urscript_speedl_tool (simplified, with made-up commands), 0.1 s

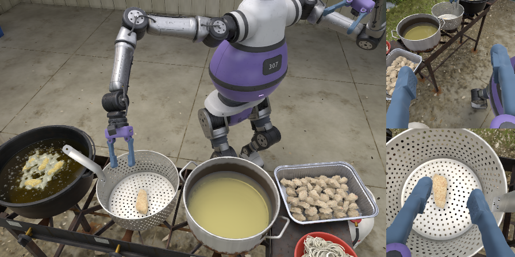R -244 776 617, 11 72 -69, -96 26 12, 50. L 523 459 1014, -79 42 -44, -56 -23 79, 100. Camera 960, 0 70 71, 100 0 0

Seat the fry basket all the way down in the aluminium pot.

right: speedl(in_tool([-0.012, 0.124, -0.173, 0.41, 0.18, 0.54]), a=5)
right: rq_move(128)
left: speedl(in_tool([0.000, 0.000, 0.000, 0.00, 0.00, 0.00]), a=5)
left: rq_move(0)
